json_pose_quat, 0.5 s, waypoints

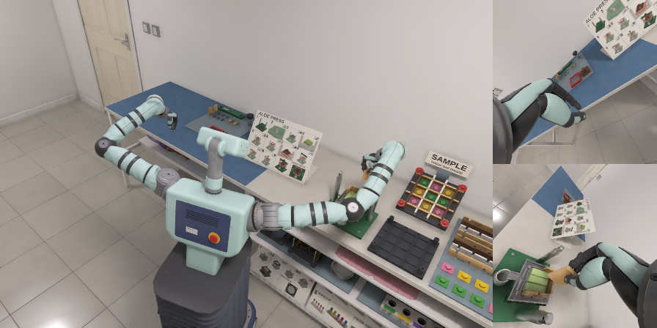R 482 -555 313, 9 -5 -99, 69 72 2, 3, tips 12 32 104, 21 47 105, 6 48 105. L 454 398 314, 0 0 -100, -100 9 0, 1, tips 13 -29 104, 13 -49 105, 6 -37 62. Base. Camera -821 -451 1240, 75 26 -61, 35 -94 3
{"right": {"position": [0.482, -0.555, 0.313], "rotation": [0.051, 0.372, 0.927, -0.008], "gripper": 0.003, "thumb": [0.012, 0.032, 0.104], "index": [0.021, 0.047, 0.105], "middle": [0.006, 0.048, 0.105]}, "left": {"position": [0.454, 0.398, 0.314], "rotation": [0.000, -0.675, 0.738, 0.000], "gripper": 0.001, "thumb": [0.013, -0.029, 0.104], "index": [0.013, -0.049, 0.105], "middle": [0.006, -0.037, 0.062]}, "base": [0.000, 0.000, 0.000]}

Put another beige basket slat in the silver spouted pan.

{"right": {"position": [0.519, -0.490, 0.185], "rotation": [0.055, 0.188, 0.980, 0.022], "gripper": 0.000, "thumb": [0.015, 0.047, 0.099], "index": [0.019, 0.038, 0.103], "middle": [0.005, 0.040, 0.101]}}
